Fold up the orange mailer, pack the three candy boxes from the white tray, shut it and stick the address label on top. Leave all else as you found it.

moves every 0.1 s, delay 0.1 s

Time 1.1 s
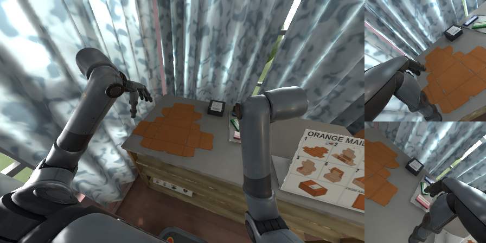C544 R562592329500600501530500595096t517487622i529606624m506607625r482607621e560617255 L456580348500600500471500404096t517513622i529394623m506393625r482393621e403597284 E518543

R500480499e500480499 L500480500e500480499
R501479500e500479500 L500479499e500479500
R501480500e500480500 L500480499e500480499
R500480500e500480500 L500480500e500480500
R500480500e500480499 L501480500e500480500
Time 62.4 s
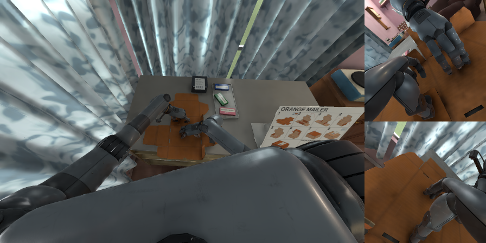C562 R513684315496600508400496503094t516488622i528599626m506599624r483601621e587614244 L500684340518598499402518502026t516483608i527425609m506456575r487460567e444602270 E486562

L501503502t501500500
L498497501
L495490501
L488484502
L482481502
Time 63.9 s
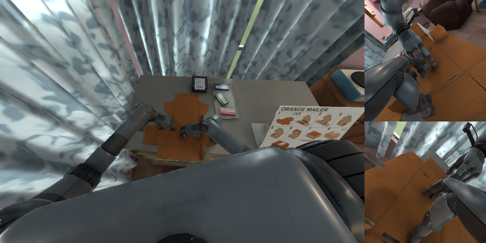C562 R513684315496600508400496503094t516488622i528599626m506599624r483601621e588614244 L476677317511599500401511502025t518482608i527425609m506456575r487460567e416612239 E486562

L479515454
L479515457
L486516468
L493516480
L498513490
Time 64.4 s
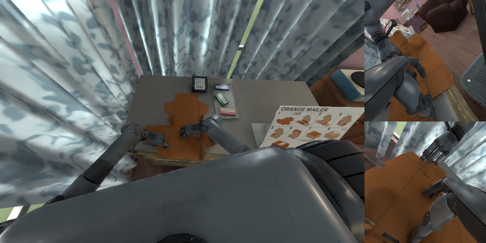C562 R513684315496600508400496503094t516488622i528599626m506599624r483601621e588614245 L467684295511599500401511502025t518482608i527425609m506456575r487460567e410612221 E486562

L500510497
L500506500
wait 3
Lt500501500
L500502503
L501503504
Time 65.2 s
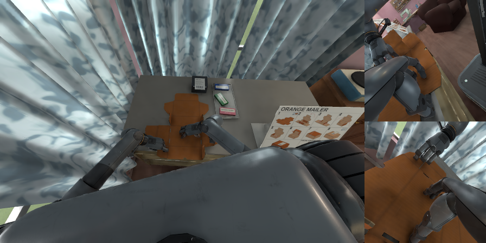C562 R513684315496600508400496503094t516488622i528599626m506599624r483601621e587614244 L466687293511599500401511502025t518482608i527425609m506456575r487460567e410612220 E486562

Lt499501500
hold
L500502502
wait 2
Le510505496
Le518509493
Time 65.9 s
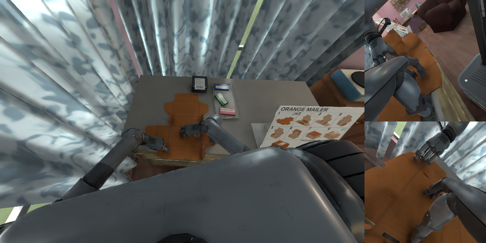C562 R513684315496600508400496503094t516488622i528599626m506599624r483601621e587614244 L466688293510599500401510502025t518482607i527425609m506456575r487460567e412613220 E486562

Lt499500501
Le507504498
Lt499500501
hold
hold
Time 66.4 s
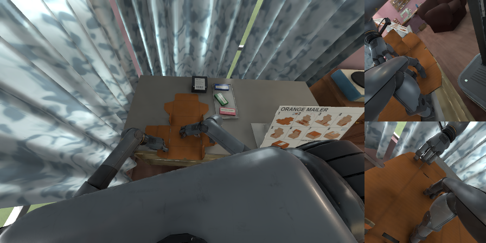C562 R513684315496600508400496503094t516488622i528599626m506599624r483601621e587614245 L466688293510599500401510502025t517482607i527425609m506456575r487460567e415615218 E486562

L502502502
L505501501500501499500
L507501500
hold
L501502501
L501502501t501499500
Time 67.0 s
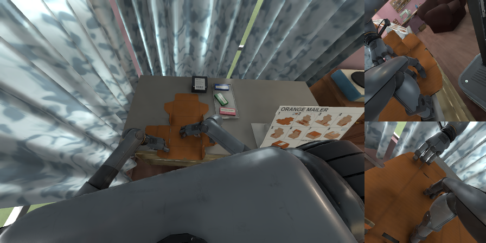C562 R513684315496600508400496503094t516488622i528599626m506599624r483601621e588614244 L468687293511599500401511503026t516483608i527425609m506456575r487460567e416615218 E486562

hold
L502502502
L502501501
L502499501t501499500
L502497501
L502495502t502498499
L503493502
L504491502t501497499
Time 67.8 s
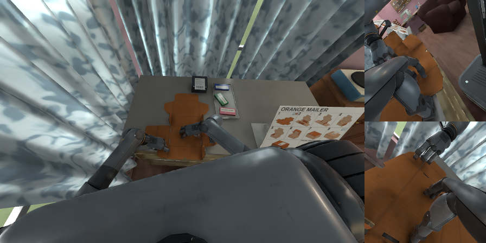C562 R513684315496600508400496503094t516488622i528599626m506599624r483601621e588614244 L468686293511599500401511503027t517484609i527425609m506456575r487460567e415615217 E486562

L504492501t501497498
L503495501
Lt500496498
hold
hold
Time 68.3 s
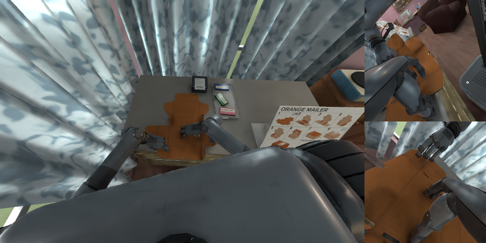C562 R513684315496600508400496503094t516488622i528599626m506599624r483601621e588614244 L469683293511599500401511503026t518483607i527425609m506456575r487460567e415615217 E486562

Le506503498
Le516507494
Le523509492
Le526509493
hold
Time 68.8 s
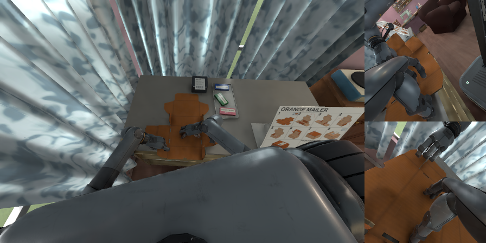C562 R513684315496600508400496503094t516488622i528599626m506599624r483601621e588614244 L468683293511599500401511502025t517483607i527425609m506456575r487460567e423618214 E486562

hold
L506495501500500500500
L509490501
L513486501
L516484501t500496500e507503498
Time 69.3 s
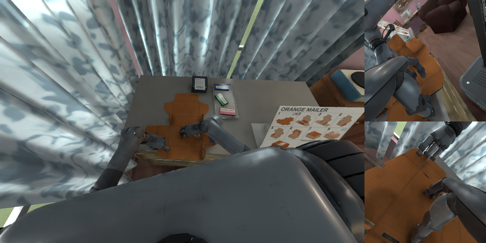C562 R513684315496600508400496503094t516488622i528598626m506599624r483601621e588614244 L469681293510599500401510502025t517483607i527425609m506456575r487460567e424618213 E486562

L520485501
L523488501
L526492500
L527496500
L527502500
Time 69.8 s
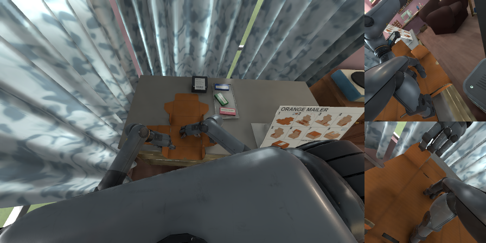C562 R513684315496600508400496503094t516488622i528599626m506599624r483601621e588614245 L480672293510599500401510502024t517481606i527425609m506456575r487460567e429620214 E486562

L526506501t501500502
L523511501
L519514501t501504503
L518516501500500496500t500504502
L517516502500500493500t500503501
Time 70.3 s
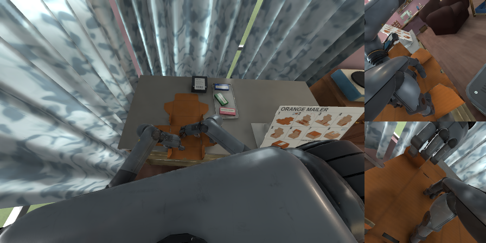C562 R513684315496600508400496503094t516488622i528599626m506599624r483601621e587614244 L492675292511599500401511502023t518480608i527425609m506456575r487460567e433621215 E486562

L515518501500500494500t500503501
L511518501t500502500
L508516501e501500505
L506513502
L502509502t499500500
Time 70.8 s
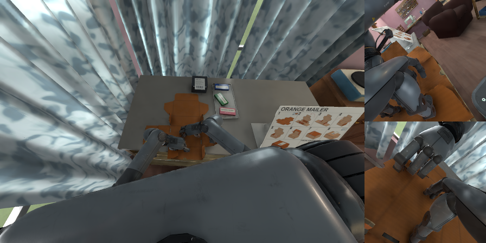C562 R513684315496600508400496503094t516488622i528599626m506599624r483601621e587614244 L498684292517598500402517502026t518483609i527425609m506456575r487460567e435621218 E486562

L501503502t499500500
L498497501
L495490502t499499500
L489484503
L483481503
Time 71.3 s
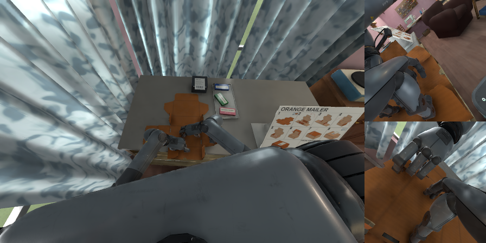C562 R513684315496600508400496503094t516488622i528599626m506599624r483601621e587614244 L497681292517598500402517502026t517483608i527425609m506456575r487460567e433621216 E486562

L477483502499500500500
L475487503499500501500
L474492507499500503500
L475497513500500505500
L475501526500500505500e495499519
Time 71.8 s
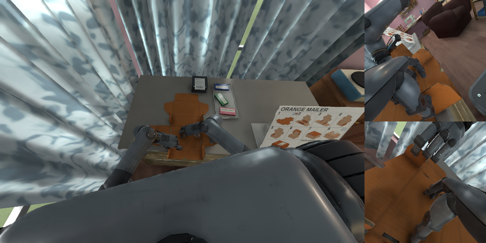C562 R513684315496600508400496503094t516488622i528599626m506599624r483601621e587614244 L485674293515599500401515502025t517482608i527425609m506456575r487460567e427619216 E486562

L472504538
L466507538
L458510531
L452512524
L450513522
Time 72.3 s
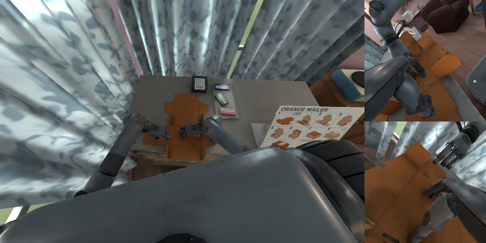C562 R513684315496600508400496503094t516488622i528599626m506599624r483601621e587614244 L466677309511599500401511502025t517482608i527425609m506456575r487460567e421617230 E486562

L451513521500500501500
L455514519
L469515513
L482516507
L493515504
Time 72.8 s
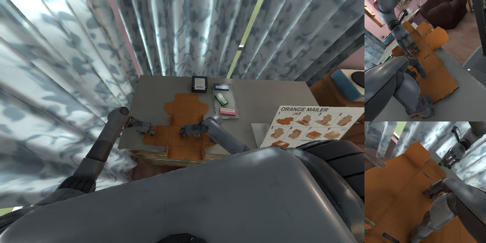C562 R513684315496600508400496503094t516488622i528599626m506599624r483601621e588614244 L444684317511599500401511503025t517482608i527425609m506456575r487460567e417613239 E486562

L498511503
L500506502
L500503501
hold
hold
L502502501t501500500
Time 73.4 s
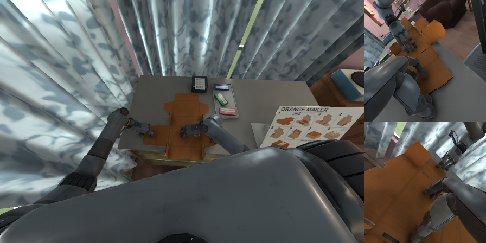C562 R513684315496600508400496503094t516488622i528599626m506599624r483601621e587614244 L443688317511599500401511503025t517482608i527425609m506456575r487460567e417613240 E486562

L505502501499499500500
L507502501
L506502501
hold
hold
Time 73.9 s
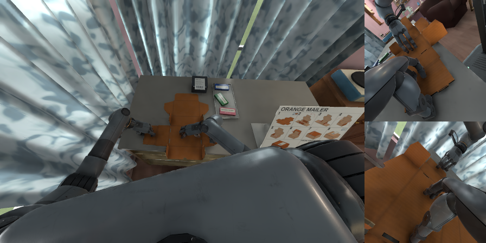C562 R513684315496600508400496503094t516488622i528599626m506599624r483601621e588614244 L444688317510600500401510502026t517483608i527425609m506456575r487460567e418613240 E486562

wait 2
L503501501t500498499
L503499501
L503496502
L503493502
L504491502t501497499
L505489502
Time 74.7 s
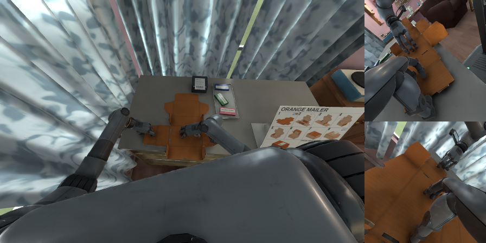C562 R513684315496600508400496503094t516488622i528599626m506599624r483601621e588614244 L445686317510599500401510501026t517483608i527425609m506456575r487460567e417613239 E486562

L505490502
hold
hold
Lt500496498
hold
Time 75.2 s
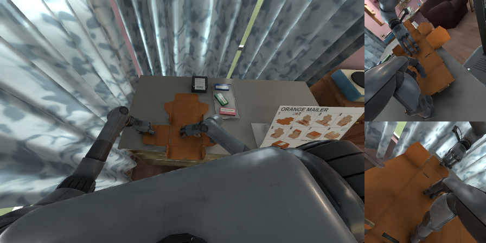C562 R513684315496600508400496503094t516488622i528599626m506599624r483601621e588614244 L445682317510599500401510501026t517483608i527425609m506456575r487460567e417613238 E486562

L505497501
L509491502
L513487502500501499500t500496499
L515486501
L518487501
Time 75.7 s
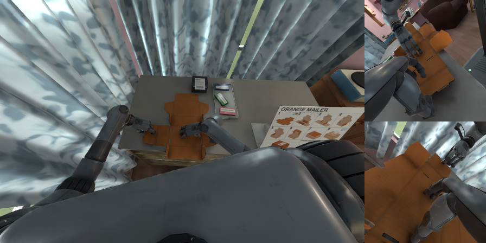C562 R513684315496600508400496503094t516488622i528598626m506599624r483601621e588614244 L448677317510599500401510502026t517483607i527425609m506456575r487460567e416613237 E486562

L521488501
L523491501
L523494501t500496500
L521498501t500496500
L516501501
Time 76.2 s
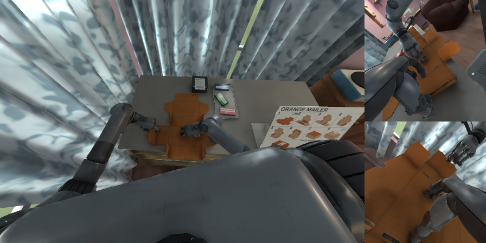C562 R513684316496600508400496503094t516488622i528599626m506599624r483601621e588614245 L456670317510600500401510502024t518481606i527425609m506456575r487460567e418614236 E486562

L504505502
L490507502t499499502
L479512502t499500502
L473518503t499501502
L473525503t499501502
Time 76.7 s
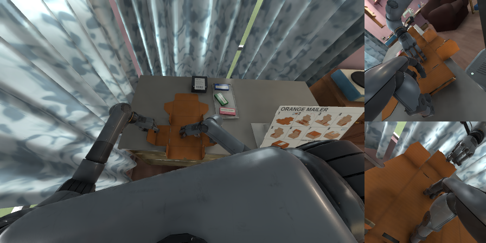C562 R513684315496600508400496503094t516488622i528599626m506599624r483601621e588614244 L450673317510599500401510502023t517481607i527425609m506456575r487460567e416613236 E486562

L477531503
L485530503t500501501
L494523503t500501500
L501515502
L504508502
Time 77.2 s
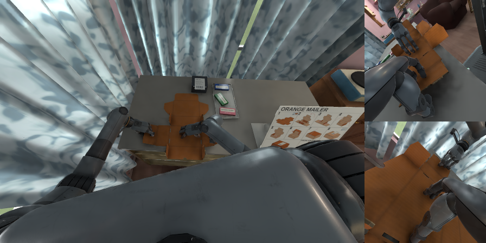C562 R513684315496600508400496503094t516488622i528599626m506600624r483601621e588614244 L444686317511599500401511502024t517482608i527425609m506456575r487460567e417613240 E486562

L507503501
L510500501
L513497501
L514491502
L515488502
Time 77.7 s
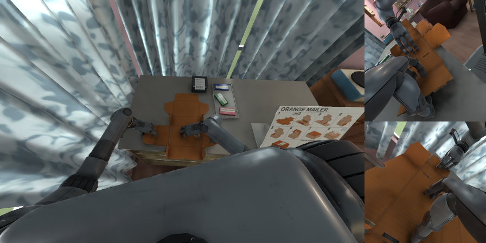C562 R513684315496600508400496503094t516488622i528599626m506599624r483601621e587614244 L449684317511599500401511502025t517482608i527425609m506456575r487460567e418614238 E486562

L515488501
L518485501t501500499
L523479501
L526474501t501500499
L527472501
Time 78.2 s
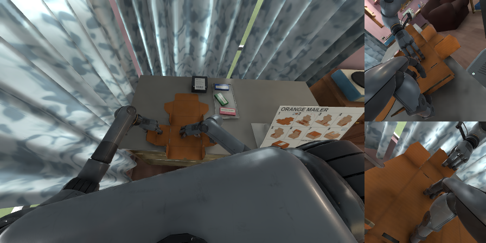C562 R513684315496600508400496503094t516488622i528599626m506599624r483601621e588614244 L460674317511599500401511502025t517482607i527425609m506456575r487460567e419615236 E486562

L528473501
L530476501
L533480501e513504502
L537484501r500500499
L540490500
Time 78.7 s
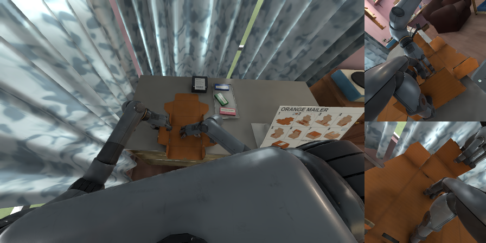C562 R513684315496600508400496503094t516488622i528599626m506599624r483601621e588614245 L476661317510600500401510502028t518486608i527425609m506456575r487458569e424616237 E486562

L542497500t499496499
L534502501t499495499r500502498
L518504501t498494499
L497500502t498494499r500503499
L478492503r500503499
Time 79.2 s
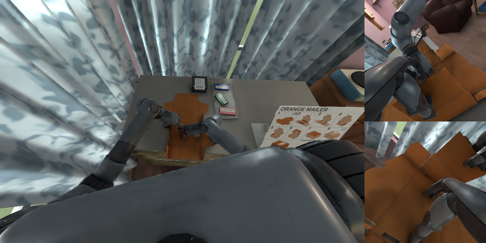C562 R512684315496600508400496503094t516488622i528599626m506600624r483601621e587614244 L488657316509600500400509503027t517484608i527425609m506456575r487459567e428617239 E486562

R503514499 L469482504t499495499r500503499
L471475503
L476475503t501501500r500499500
L483481503
L490489503t501503501
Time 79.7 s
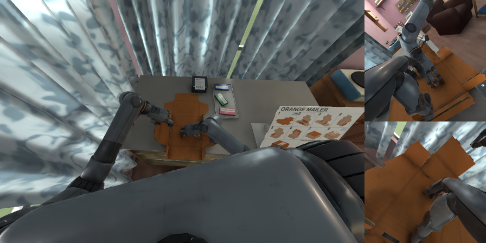C562 R513684315496600508400496503094t516488622i528599626m506600624r483601621e588614244 L474645316511599500401511502023t517481607i527425609m506456575r487460566e421615238 E486562

L495496503r500499501
Lr500500501
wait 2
Lt500501501i500499502m500500501
Lt500505507i500492509m500499511r500501505
Lt500515514i501481515m500488532r500499524
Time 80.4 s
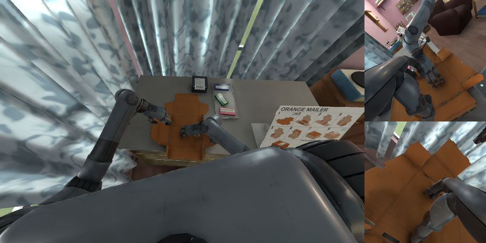C562 R513684315496600508400496503094t516488622i528599626m506600624r483601621e587614244 L473644316511599500401511502026t517483608i527424610m506456575r487460567e421615238 E486562

Lt500525513i502475512m500458546r499473549
Lt500524508i502481506m500445539r496445550
Lm500453519r495436530
Li501495499m500470503r496455507
Lt500503499m500486499r498480498
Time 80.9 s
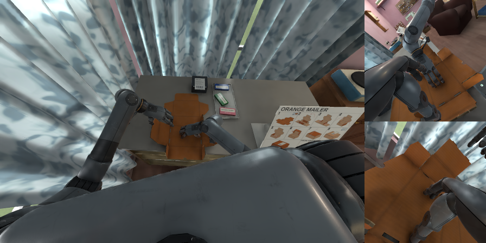C562 R513684315496600508400496503094t516488622i528599626m506600624r483601621e587614244 L473644316511599500401511502094t517510623i529397624m506403625r483406624e421615238 E486562

Lr499493498
hold
L500500499500500501500t500490501i499509501m500506500r500504499e503502496
L500499492502500502500t500484502i499514501m500512500r501510500
L501497483504500503500t500483501i499515501m500512500r501512500
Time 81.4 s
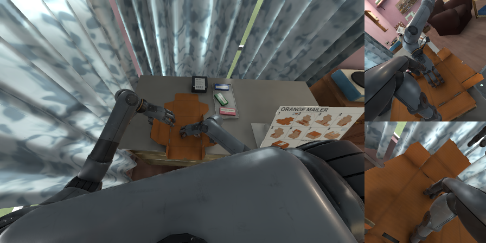C562 R513684315496600508400496503094t516488622i528599626m506599624r483601621e588614244 L473644316510599500401510502096t517511622i529396624m506394624r482395621e421615238 E486562

L501495473506500504500t500486500i499512500m500512500r501512500
L502496468507499505500t500487500i499512500m500512500r501512500
L502501469508499505500t500486500i499511500m500512500r501512500
L503508472507500504500t500485500i499512500m500512500r501512500
L504517475507500502500i499512500m500512500r501512500
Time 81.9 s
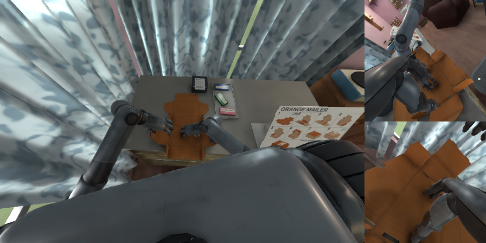C562 R513684315496600508400496503094t516488622i528599626m506600624r483601621e587614245 L474642300502599514400501502051t517485624i527419625m506416624r484416621e418616218 E486562

L505524479506500500500t500498500i500505500m500512500r501512500e502498462
L505528480506500500500t500499500i499505500m500505500r500505500e504497463
L505530481506500500500t500499500i500503500m500505500r500505500e504495465
L505530482506500500500m500503500r500503500e503493467
L504529485505500500500t500495499i500504499e503493473
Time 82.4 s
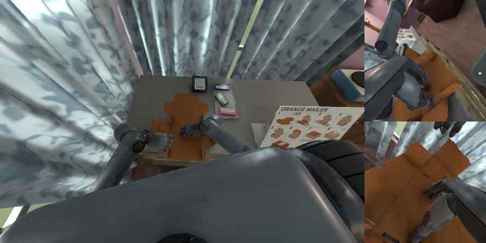C562 R513684315496600508400496503094t516488622i528599626m506600624r483601621e587614244 L476655288501597525400500502033t517478624i526430625m506428625r485428621e419614198 E486562

L504528490504501500500t500499500i500501500e503495481
L503525496t500496499i500503499m500501499e503498491
L501522503501500500500t500501500i500499500m500501500e503501499
L500520507
L500518508t500502501m500500501
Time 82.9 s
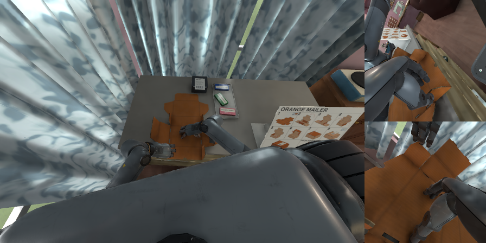C562 R513684315496600508400496503094t516488622i528599626m506599624r483601621e587614244 L478668285501595531400500502027t517475623i525432624m506431624r485430621e421613194 E486562

L500515508
L501512506
L501508504
hold
hold
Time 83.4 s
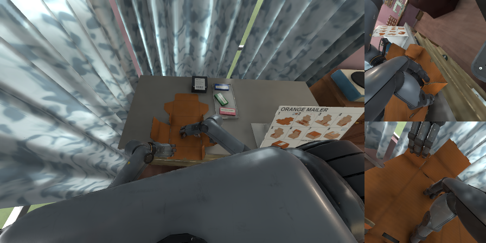C562 R513684315496600508400496503094t516488622i528599626m506600624r483601621e587614244 L478675287501595531400500502029t517476624i526431624m506431625r485430621e421614196 E486562

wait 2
L500501502t500497500i500501501m500503500r500502500
Lt500494500i500504501m500506500r500505500
Li500504500
Lt500495500i499507500m500506500r500505500
Lt500495500i499507500m500506500r500505500
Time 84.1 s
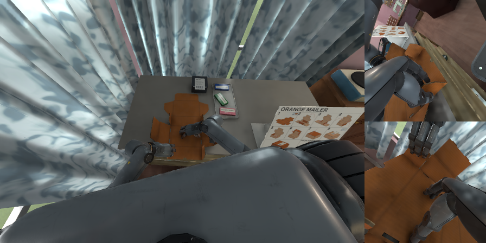C562 R513684315496600508400496503094t516488622i528599626m506600624r483601621e587614244 L478675287501595531400500502018t517471624i525435625m506437625r486435621e421614196 E486562

Lt500495500m500506500r500505500
Lt500495500i499507500m500506500r500505500
Lt500495500i499507500m500506500r500505500
Lt500495499i499507499m500506499r500505500
Lt500495500i499506499m500505499r500505500
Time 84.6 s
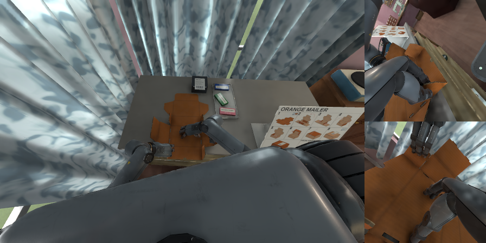C562 R513684315496600508400496503094t516488622i528599626m506600624r483601621e587614244 L478675287501595531400500502002t517464624i524445625m506446625r486443621e421614196 E486562

Lt500498499i500503499m500501499r501506500
Lt500495498i500504498m500501499r501509500
Lt501490496i499506497m500502498
Lt501486495i499508497m500504498r500504499
Lr500504498
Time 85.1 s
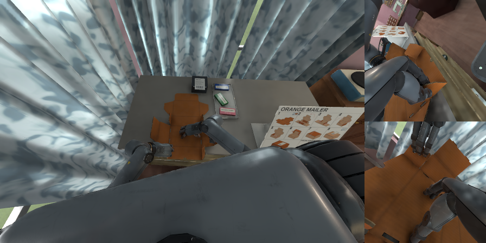C562 R513684315496600508400496503094t516488622i528599626m506600624r483601621e587614244 L478675287501595531400500502000t517463623i524448624m506448624r487449622e421614196 E486562

hold
Lt502486496r500503499
hold
Li500506498
Lm500502499r500504498
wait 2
L501499504499500500500
L502498506498500500500
L502496509496500500500
L501494512495499500500
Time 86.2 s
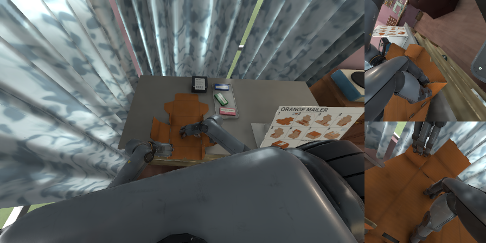C562 R513684315496600508400496503094t516488622i528599626m506600624r483601621e588614245 L479674288501596529400500503000t517463624i524448625m506448624r487449622e421615199 E486562

L500492516494499500500
L501492519493500500500
L501493523493500500500
L501494525492499500500
L501497526491499500500e507506532
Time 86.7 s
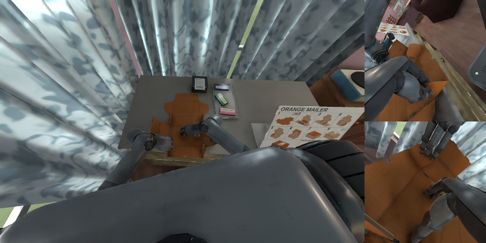C562 R513684316496600508400496503094t516488622i528599626m506600624r483601621e588614245 L479671294501599516400500503000t518463624i524448625m506448624r487449622e422618212 E486562

L501500527492500500500
L501503527492500501500
L500506525492499501500
L500508523492499500500t499488495m500504498r500501500
L500510521492500500500
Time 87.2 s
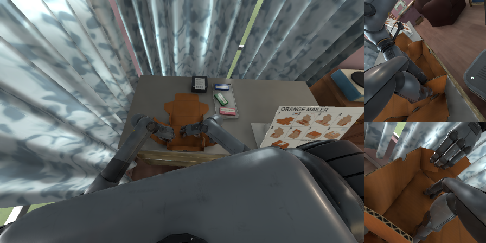C562 R513684315496600508400496503094t516488622i528599626m506600624r483601621e587614245 L479671305500600500400500502000t518462624i524448625m506447624r487453620e425618229 E486562

L500511518493500501500
L500511515494500501500
L500510512496500500500
L499508510497500500500
hold
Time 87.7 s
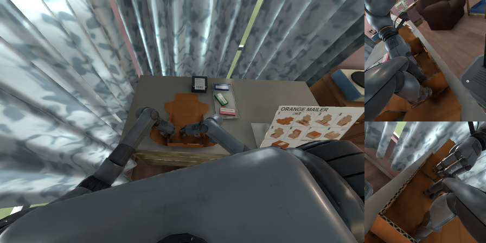C562 R513684315496600508400496503094t516488622i528599626m506600624r483601621e587614244 L479675311500599489400500502000t517462623i524447625m506447624r487453621e428617239 E486562

hold
hold
L500501502500500500500
hold
hold
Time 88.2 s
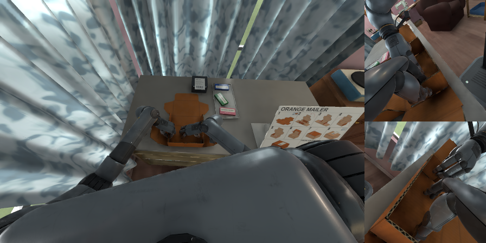C562 R513684315496600508400496503094t516488622i528599626m506600624r483601621e587614245 L480675311500599488400501503000t517462623i524447625m506447624r487453621e428617240 E486562

Lt500489496m500505497r500501500
Lt500490497i500506498
Lt500495499i500503499m500502499
Lt500500499i500499500m500500501r500499500
Lt500501500m500499500r500498500
Lt500501500i500498500m500498500r500497500
Lt500502500i500498500m500497500r500497500
Lt500503500i500497500m500496500r500496500
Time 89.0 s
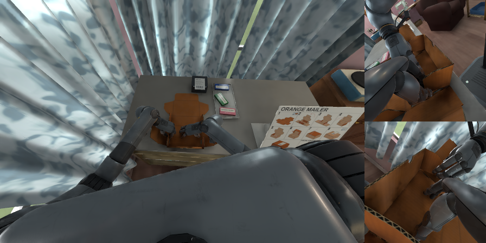C562 R513684315496600508400496503094t516488622i528599626m506600624r483601621e587614244 L479676311500599488400500503003t517464623i524445625m506445625r487451620e428617239 E486562

Lt500509500i501489500m500490500r499486500
Lt500513501i501486500m500487500r498481501
Lt500509501r499485500
Lr499490500
hold
